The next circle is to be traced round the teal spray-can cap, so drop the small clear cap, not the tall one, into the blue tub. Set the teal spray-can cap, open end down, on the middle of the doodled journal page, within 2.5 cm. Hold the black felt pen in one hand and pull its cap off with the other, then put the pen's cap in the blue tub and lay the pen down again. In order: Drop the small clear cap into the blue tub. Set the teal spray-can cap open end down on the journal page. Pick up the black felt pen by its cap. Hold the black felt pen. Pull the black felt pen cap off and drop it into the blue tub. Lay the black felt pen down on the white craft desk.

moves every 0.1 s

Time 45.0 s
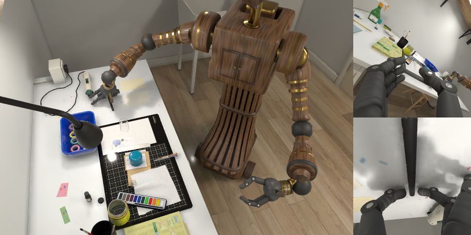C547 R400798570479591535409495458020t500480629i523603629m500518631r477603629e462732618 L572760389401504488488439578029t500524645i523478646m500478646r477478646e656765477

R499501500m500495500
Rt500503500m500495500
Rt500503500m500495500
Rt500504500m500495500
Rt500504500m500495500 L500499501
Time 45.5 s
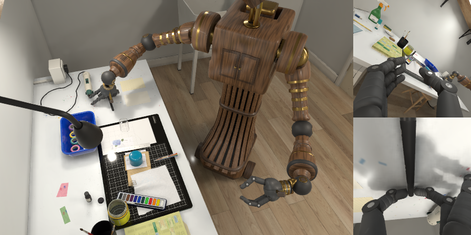C547 R399798570479591535409495458010t500483629i523603629m500511631r477603629e462732618 L572760389401504488488439578029t500524645i523478646m500478646r477478646e657765477

Rt500504500m500497500 L499500500
Rt500503498i500498501m500492495r500499501 L498500499
Rt500511493i500495504m500481486r500497503
Rt500517487i500494505m500472475r500494505 L499499501
R501499500t500519486i500494505m500472475r500492506
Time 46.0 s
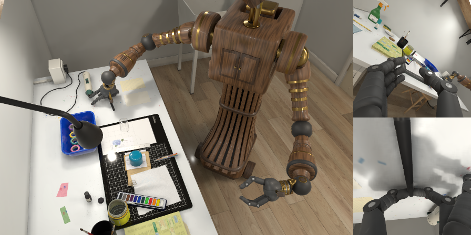C547 R399798570479591535409495458006t500485628i523601630m500509630r477600631e462731618 L571760389401504488488439578029t500524645i523478646m500478646r477478646e656765477

R501492500t500520486i500494505m500470475r500493505
R501484500i500494505r500494505
R503476495499500500500t500518487i500494505m500472477r500493504 L502500500
R506471488497500500500t500516489i500493505m500476482r500493504
R512472476494501499500t500512492i500493504m500481487r500493504
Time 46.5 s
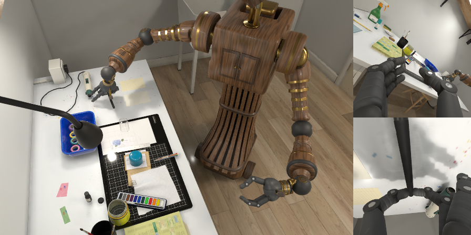C547 R401788567478592533409494458006t500485629i523593637m500509631r477589640e459722620 L572760389401504488488439578029t500524645i523478646m500478646r477478646e657765477

R518478465491501499500t500510494i500493504m500484490r500493504 L500499500
R521484457489500499500i500493504r500493504
R523488454488500498500i500493504r500493504 L500499501
R524490452488501498500i500493504r500494503
R524491450488501498500i500493503
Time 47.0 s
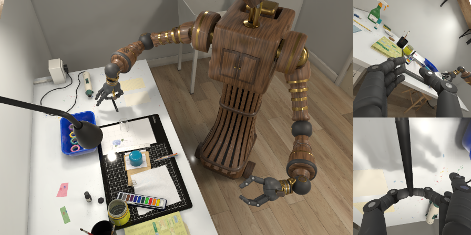C547 R412780544481597514409488461006t500485629i523583643m500508631r477580645e460730613 L571760390401504488488439578029t500524645i523478646m500478646r477478646e656765477

R523491450487500499500
R524490452487500499500 L501499500
R524490453487501498500
R524491453488501498500
R525492453489501498500
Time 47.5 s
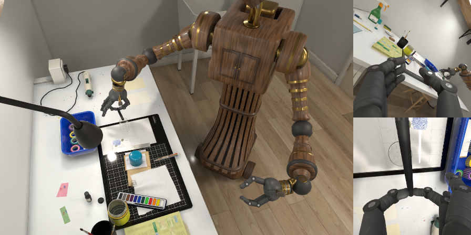C547 R425775517484598491408482466006t500485629i523578645m500508631r477578645e464746597 L572760389401504488488439578029t500524645i523478646m500478646r477478646e657765477

R525492454489501498500 L499500500
R525492454489501498500
R526492454489501497500 L497499502
R527493454490500497500 L487497505500501501500
R528494454490500497500 L475496508499502503500
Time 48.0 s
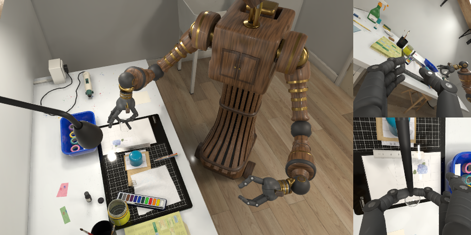C547 R440771491489595472406481471006t500485629i523578645m500508631r477578645e474758576 L569760390401504489489439578029t500524645i523478646m500478646r477478646e655765477

R528494454491501496500 L464494511499503504500
R528494454491501495500 L458493514499503504500
R529495454492501495500 L454493516499504505500
R530495455492501495500 L452492516498504505500
R530495456493501495500 L451492516498504505500
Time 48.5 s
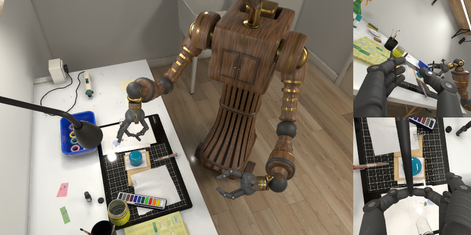C547 R454768467496591459404484475006t500485629i523578645m500508631r477578645e488763554 L549757396400496494498440580029t500524645i523478646m500478646r477478646e637768479

R531495456493501495500 L451491518499504505500
R531496456494501494500 L451492517499503504500
R530498457494501494500 L450493516499503504500
R530497458494501494500 L452493515499504505500
R530497460495501494500t500511493m500483489 L456493515499504505500
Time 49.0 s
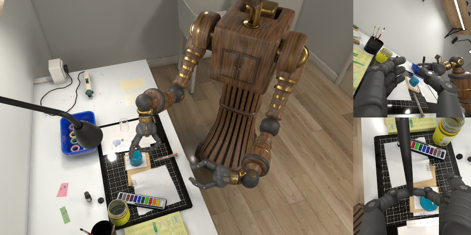C547 R473766441505585448403493478006t500485629i523578645m500508631r477578645e503761536 L519752406401486502510442581029t500524645i523478646m500478646r477478646e616764481

R527497465496500494500 L462493513499503504500
R523498471497500495500 L469494511499502503500
R518499478497501496500t500510493m500485490 L476496508499502502500
R513499484 L483497506
R507499492499500499500
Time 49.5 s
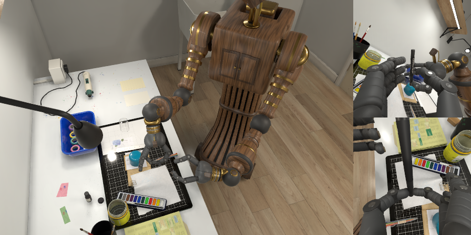C547 R484766426512582444402500480006t500485629i523578645m500509631r477578645e511758526 L503750411402480507517444581029t500524645i523478646m500478646r477478646e605759481

L499499502
hold
R499500501 L500500500500500501500
R500501499 L501500499
L501500499500500500500
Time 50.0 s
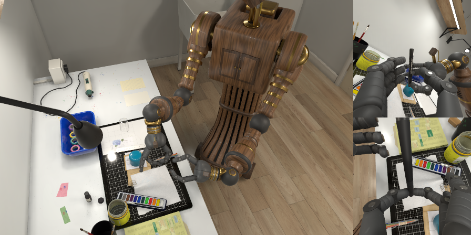C547 R484766425512582444402500479006t500485629i523578645m500509631r477578645e511757526 L503749412402480507517444581029t500524645i523478646m500478646r477478646e605759481

L501499500
hold
R500499501
R499499501 L498500501
L491500501501500500500
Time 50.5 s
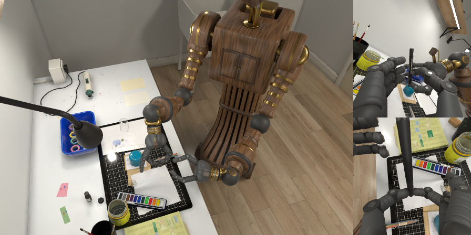C547 R485765425512582444402500479006t500485629i523578645m500509631r477578645e511757526 L503749412402480507517444581029t500524645i523478646m500478646r477478646e605759481

L482500501502500500500
L477499501
L476498501501500500500
L479497502
L484498502
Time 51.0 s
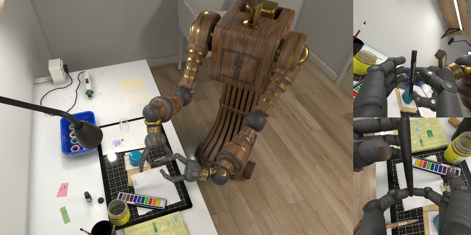C547 R484765425512582444402500479006t500485629i523578645m500509631r477578645e511757526 L491749412402479506517442580029t500524645i523478646m500478646r477478646e597752478

L492499502
R502499501
R501499501 L500498501
L499499500
R498500500
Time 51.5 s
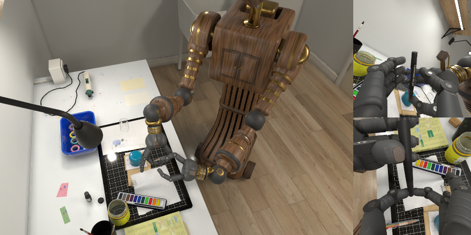C547 R485765425512582444402500479006t500485629i523578645m500509631r477578645e512757526 L490749413402480506517442580029t500524645i523478646m500478646r477478646e596750478

hold
L500499501
Lt500496500i500505500m500505500r500505500
L501499500
L501499499t500496500
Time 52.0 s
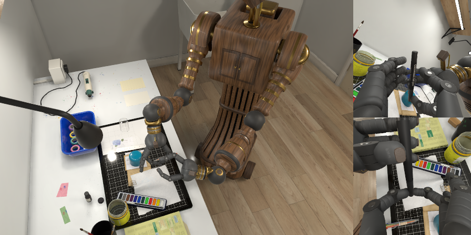C547 R485765425512582444402500479006t500485629i523578645m500509631r477578645e511757526 L489749413402480506517442580024t500522645i523480647m500480647r477480647e596750478

L501499498t500496500i500505500m500505500r500505500
L501498499t500496500i500505500m500505500r500505500
L501498500t500496500i500505500m500505500r500505500
R500499501 L501498501t500496500i500505500m500505500r500505500
Lt500496500i500505500m500505500r500505500
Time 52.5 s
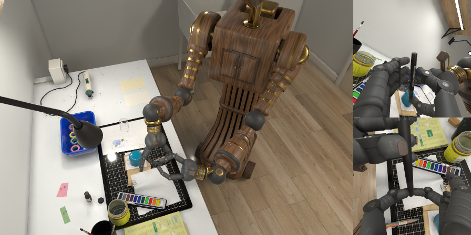C547 R484765426512582444402500479006t500485629i523578645m500509631r477578645e511757527 L489748413402480507517442580013t500517645i523487647m500487647r477487647e596750478

L501500498t500496500i500505500m500505500r500505500
Lt500501500i500505500m500505500r500505500
R501499500 Lt500492497i500504498m500504498r500504498
Lt500478489i500510495m500510495r500510495
Lt500466480i500515492m500516492r500516492
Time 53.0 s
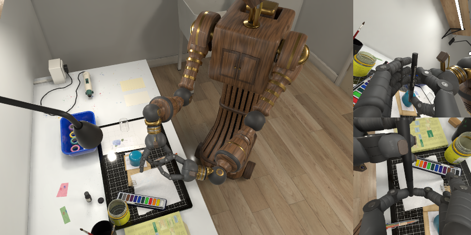C547 R485765425512582444402500479006t500485629i523578645m500509631r477578645e511757526 L490748412402480506517442580008t500516645i523491646m500491646r477491646e596750478

Lt500466479i500517491m500517491r500517491
hold
L499499502t500468480i500518491m500518491r500518491
hold
hold
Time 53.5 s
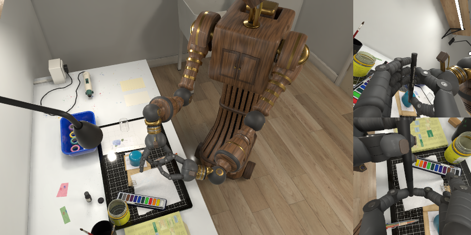C547 R484765425512582444402500479006t500485629i523578645m500509631r477578645e511757526 L489748412402480506517442580006t500514644i523491646m500491646r477491646e596750478

hold
hold
Rt500509494m500486491 L501498501
R499500500t500504498m500493497 L499499501
Rt500499500m500500501 L498500500
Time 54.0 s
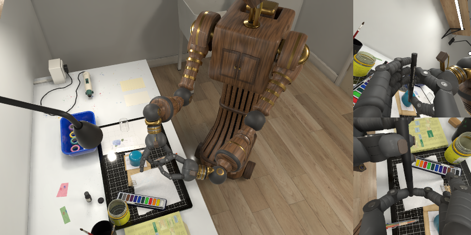C547 R485765425512582443402500479006t500485629i523578645m500508631r477578645e511757526 L490748412402480506517442580006t500514644i523491646m500491646r477491646e596750478

R500500500t500498500m500502500
Rt500497500m500503500
Rt500496500m500504499
Rt500494500i500509496m500509500r500509495
Rt500497500i500514493m500507500r500514492
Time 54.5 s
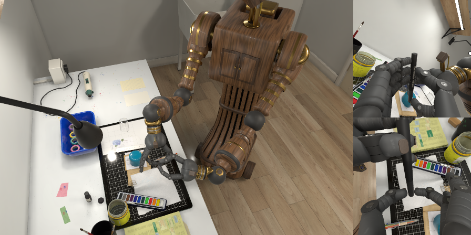C547 R484765425512582444402500479015t500481629i523579644m500513631r477579645e511757526 L489748412402480506517442580006t500514644i523491646m500491646r477491646e596750478

Rt500499500i500517490m500505500r500516491
R502499500t500501500i500515490r500516490 L502499501
Ri500512491r500512491
R501500499t500501500r500508493
R501500498t500501500i500505496r500505496
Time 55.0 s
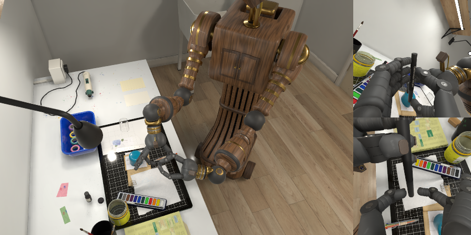C547 R484765425512582444402500479020t500480629i523600631m500518631r477600632e512757526 L489748412402480506517442580006t500514644i523491646m500491646r477491646e596750478

R501500498
R501500498
hold
R500500499
hold
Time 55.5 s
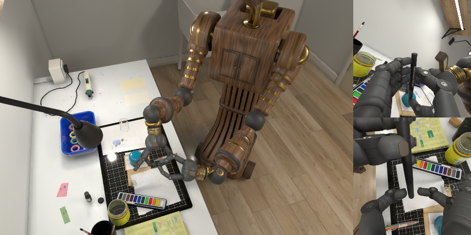C547 R485766424512582444402500479020t500481629i523603629m500518631r477602629e512757526 L489748412402480506517442580006t500514644i523491646m500491646r477491646e596750478

hold
hold
hold
hold
hold
hold
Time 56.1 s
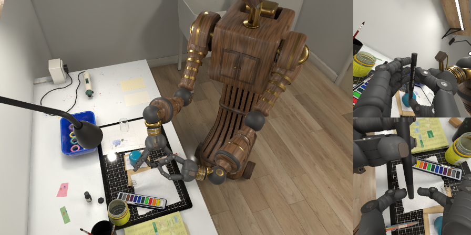C547 R485766424512582444402500479020t500481629i523603629m500518631r477602629e512757525 L489748412402480506517442580006t500514644i523491646m500491646r477491646e596750478

R501499502
R500498502
R499499501
R498500500t500505500m500494499
R499501501
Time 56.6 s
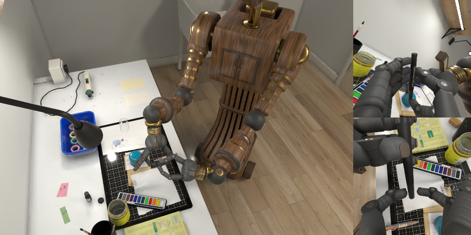C547 R485766424512582444402500479016t500482629i523603629m500516631r477602629e512757526 L489748412402480506517442580006t500514644i523491646m500491646r477491646e596750478

hold
Rt500504500m500495500
Rt500498500m500495500 Lt500469481
Rt500500499m500498499
Rt500508494i500498502m500486491r500498502
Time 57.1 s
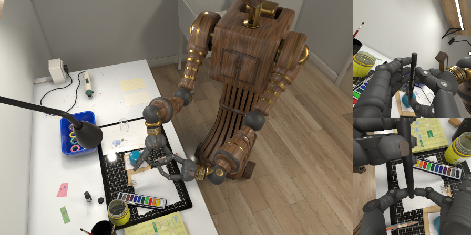C547 R484766424512582444402500479009t500484629i523603629m500511631r477602630e512757526 L489748412402480506517442580006t500514644i523491646m500491646r477491646e596750478

Rt500517488i500495505m500477481r500495504
R502499501t500520486i500492506m500473477r500493506 L502498501
Rt500518488i500493506m500474479r500493505
R502500499t500519488i500494505m500472479r500494505 L502501499
R502500500i500493505r500494505
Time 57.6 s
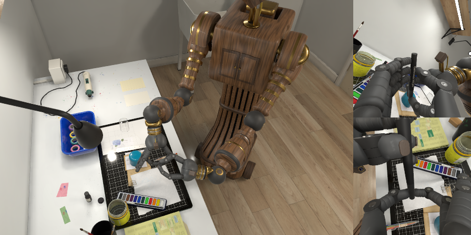C547 R485766424512582444402500479005t500487627i523594636m500510629r477594636e512757526 L489748412402480506517442580006t500514644i523491646m500491646r477491646e596750478

R501500501r500493504 L501499500
Rt500518488m500472478r500495503
Ri500496503r500496503 L500499500
R500501501i500495503r500494504
R500501502
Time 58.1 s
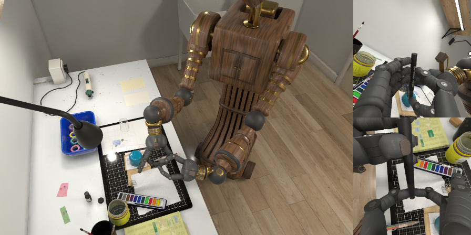C547 R485766425512582444402500479005t500487627i523586642m500510629r477586642e512757526 L489748412402480506517442580006t500514644i523491646m500491646r477491646e596750478

R500500502i500499500r500499500
Ri500499500r500501499
Ri500498501r500501499
R499502502i500496502r500498501
R499504504
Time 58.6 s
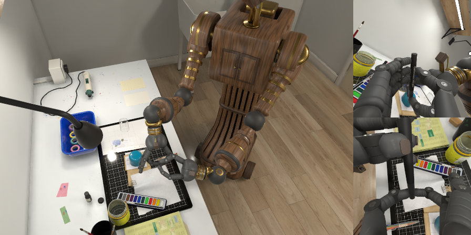C547 R485767425512582443402500479005t500487627i523582643m500510629r477584643e512758526 L489748412402480506517442580006t500514644i523490646m500491646r477491646e596751478

R499506505r500497502
R499508507i500498501r500497501
R499509509 L501495499
R498512510
R496510508i500498500r500498501 L498501500
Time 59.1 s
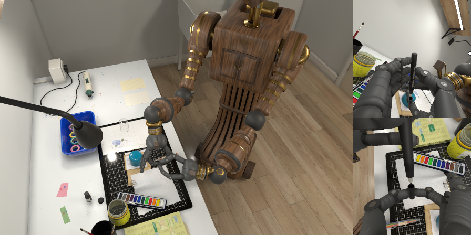C547 R485771428512582444402500479005t500487627i523580644m500510629r477580644e512761530 L490748412402480506517442580006t500514644i523491646m500491646r477491646e596750478

R495509510
R493502517500499501500
R487497523501497502500i500499500m500472477r500498501
R475496525503495505500
R464499525505492508500
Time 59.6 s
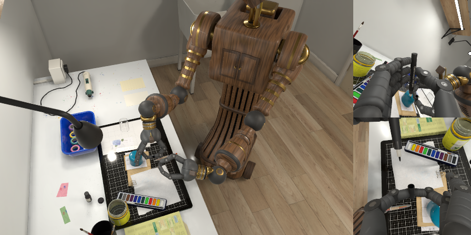C547 R478772438511583446403497475005t500487627i523578645m500510629r477578645e506763537 L489748412402480506517442580006t500514644i523491646m500491646r477491646e596750478

R458499525506490510500
R454499526506489511500
R453499527506489511500
R453500528506489511500
R453499529506489511500 L500498501
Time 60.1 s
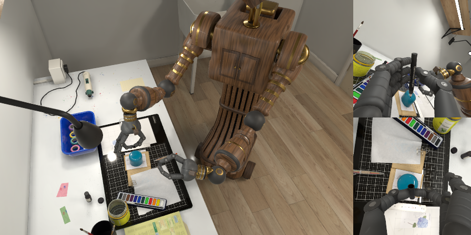C547 R450772454503591458414481453005t500487627i523577645m500510629r477578645e489758544 L489748413402480507517442580006t500514644i523491646m500491646r477491646e596751478

R452499528506489511500 L500499500
R453500526507489511500 L501500498
R454500526507489511500
R453499527506489511500 L501499500
R453499528506489511500
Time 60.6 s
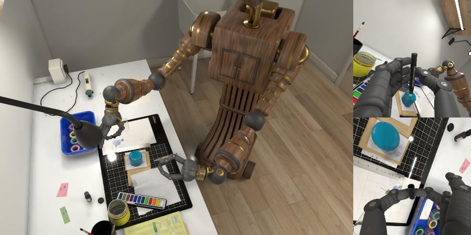C547 R424772469492594468431472434005t500487627i523578645m500510629r477578645e476751551 L489748412402480506517442580006t500514644i523491646m500491646r477491646e596750478

R453500529506490511500
R453500528506490512500
R452500529506489512500
R452500529506489512500
R453500528506489511500
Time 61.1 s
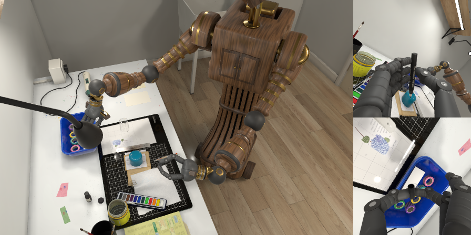C547 R397773484478594476453468418005t500487627i523577645m500510629r477578645e467744558 L489748412402480506517442580006t500514644i523491646m500491646r477491646e596751478

R454503527506490511500
R457511524506491511500
R463521519505492509500 L500499500
R473531512503495506500 L498499500
R483534505501498503500
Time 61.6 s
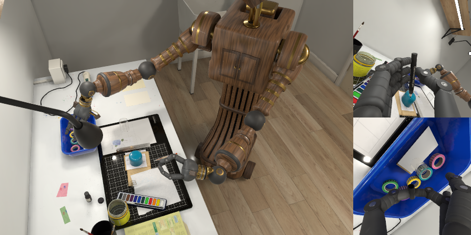C547 R378784494467592480470469410005t500487627i523577645m500510629r477578645e463739559 L489748412402480506517442580006t500514644i523491646m500491646r477491646e596750478

R492529500
R497520499500500501500
R500510499
hold
R501499501
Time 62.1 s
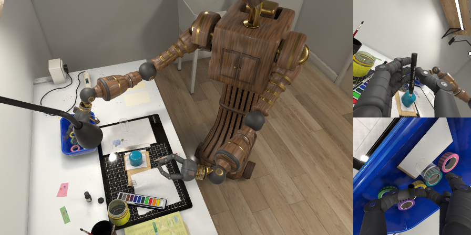C547 R376791495467592480470469410005t500487627i523577645m500510629r477578645e464739558 L489748413402480507517442580006t500514644i523491646m500491646r477491646e596750478

R501499499 L501499500
hold
R501500497 L501500498
Rt500512493m500479486
R500498500t500503499m500494498
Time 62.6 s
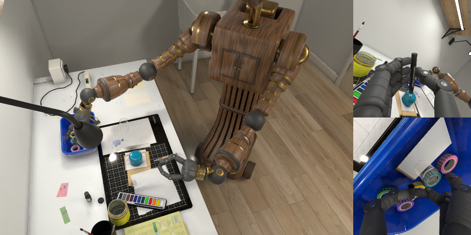C547 R376791494467592480470469410005t500487627i523577645m500510629r477578645e464739557 L489748412402480506517442580006t500514644i523491646m500491646r477491646e596750478

R500497501t500499500m500500501
Rt500498500m500502500
R500496502t500497499m500502499
R501487502t500495500i500503499m500505499r500503499
R504476502t500490500i500512494m500510499r500514492
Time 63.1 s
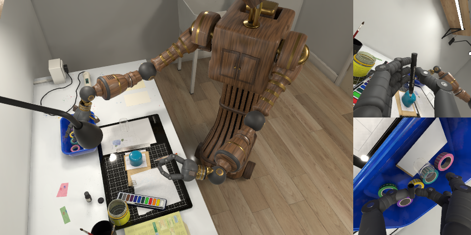C547 R376787494467592480470469410014t500483628i523579644m500514630r477579645e464739558 L489748412402480506517442580006t500514644i523491646m500491646r477491646e596750478

R508468501i500518490m500509500
R514465497499502498500t500495501i500516490r500514492
R524466490498505495500i500512492r500513491
R534471482498508494500i500509493m500501501r500511492
R540479475497509493500i500507495r500508494
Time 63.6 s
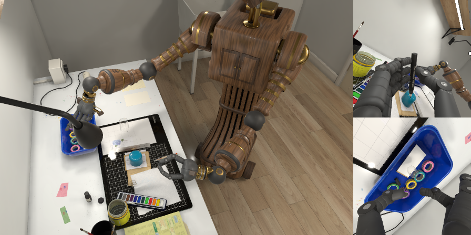C547 R389770489471593480460469414028t500476628i523599632m500522630r477600632e464740559 L489748412402480506517442580006t500514644i523491646m500491646r477491646e596750478

R543486472496510491500
R543489472496511491500
R544490472497511491500
R544489471497510491500r500501499
R544489471496510491500
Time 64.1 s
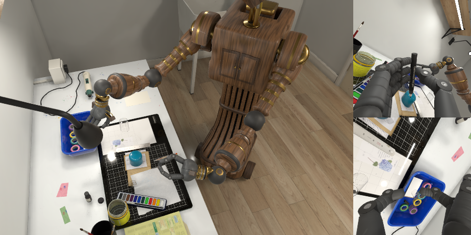C547 R413764473482596478439471426028t500476629i523602629m500522631r477602629e471744548 L489748412402480506517442580006t500514644i523491646m500491646r477491646e596750478

R543489471496511491500
R543489472496511491500
R544489472496510492500
R544490472496510492500
R544490472496510491500 Lt500469483m500519491r500519491
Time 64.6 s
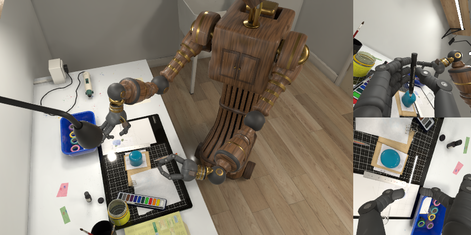C547 R437759457492596473422477442028t500476629i523602629m500522631r477603629e481745536 L489748412402480506517442580006t500514644i523491646m500491646r477491646e596750478

R543489472496510491500
R544488472496511491500
R544489472496511491500
R543490472497510492500
R542490472497510492500
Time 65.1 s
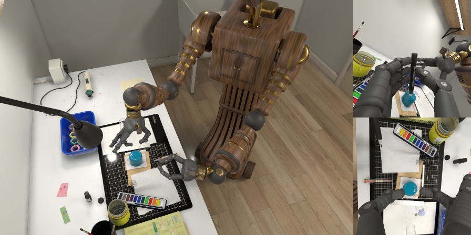C547 R461753442501595468409488460028t500476629i523602629m500522631r477603629e494745524 L489748412402480506517442580006t500514644i523491646m500491646r477491646e596750478

R543489472496511491500
R543491472496510491500
R541496472496509492500
R537504473497508494500 L502500500
R526515476498506496500 L501500500
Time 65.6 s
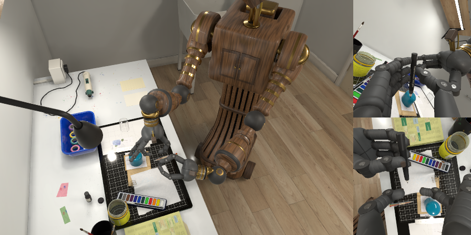C547 R483752426508592461403499478028t500476629i523602629m500522631r477603629e508743515 L489748412402480506517442580006t500514644i523491646m500491646r477491646e596750478

R515521481498503498500
R506521488499501499500
R502516493
R501508497
hold
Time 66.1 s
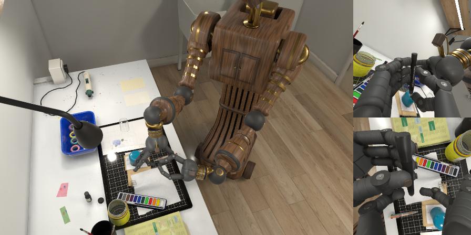C547 R486760421509591461402500479028t500476629i523602629m500522631r477603629e512744515 L489748412402480506517442580006t500514644i523491646m500491646r477491646e596750478

hold
hold
R500498499t500505500m500495500
R500497498
R500496498m500495500
R501497499t500503500m500495500
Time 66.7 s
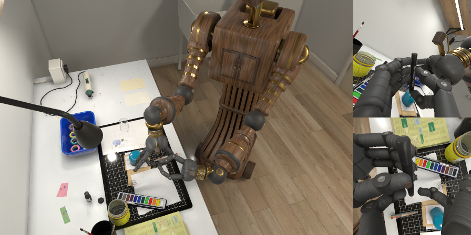C547 R486759421509591460402500479020t500480629i523602629m500518631r477603629e512744514 L489748412402480506517442580006t500514644i523491646m500491646r477491646e596750478

R501497499t500502500m500495500
Rt500503500m500495500
Rt500503500m500495500
R500499500t500504500m500495500
Rt500504500m500495500
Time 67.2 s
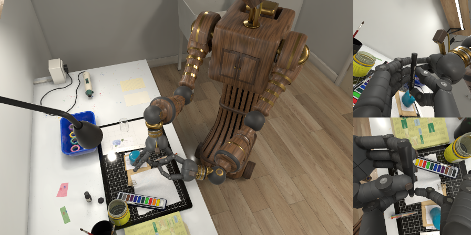C547 R486759420508591460402500479011t500483629i523602629m500512631r477603629e512743514 L489748412402480506517442580006t500514644i523491646m500491646r477491646e596750478

Rt500500499m500499500
Rt500503497i500499501m500494496r500498502
R501500499t500506495i500496503m500488492r500494505
Rt500509494i500493506m500484489
Rm500486491r500494505
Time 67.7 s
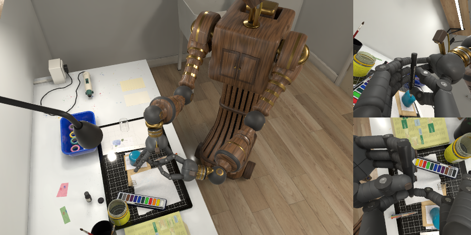C547 R486759420509591460402500479007t500485628i523599632m500509630r477598633e512743514 L489748412402480506517442580006t500514644i523491646m500491646r477491646e596750478

Rt500510495i500494505m500485491r500494505
R500499500i500494505r500494505
R499499501i500494505r500493505 L499500501
Lt500474486i500514494m500515493r500515493
Lt500490496i500506498m500506498r500506498
